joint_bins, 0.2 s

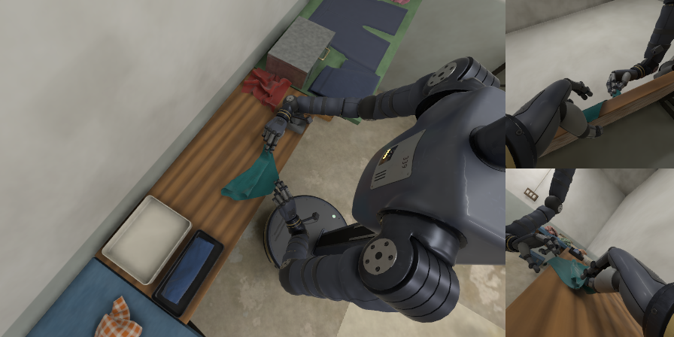R joints 14 26 -28 68 119 -77 -108, 422 -85 43, -2 74 -67, -3 67 74, 0, tips 13 42 125, 25 46 124, 6 51 127, -10 43 56, -22 42 51. L joints 14 16 -108 54 -107 -101 147, 316 23 -11, 88 -44 -17, -15 7 -99, 67, tips 15 -5 125, 23 -88 126, 7 -88 125, -10 -40 66, -21 -39 60. Torso joints 796. Base. Camera 308 346 876, 14 -35 -92, -85 -51 7

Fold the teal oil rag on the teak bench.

128 128 128 128 128 128 128 0 128 128 128 128 128 128 128 128 128 128 128 128 128 128 128 131 128 130 128 129 131 129 180 128 128 128 128 128 128 128 128 128 128 128 128 128 128 128 128 128 128 128
